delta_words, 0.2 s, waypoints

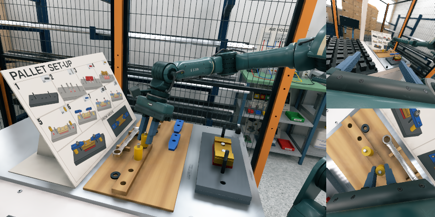R -29 320 555, -21 94 -26, -79 -1 61, 23. L 369 89 -32, -72 7 70, 70 -3 72, 110. Base. Camera 376, 3 37 93, 100 -8 0

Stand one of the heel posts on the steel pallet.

R right 15 up 25 near 11 close 10 L right 0
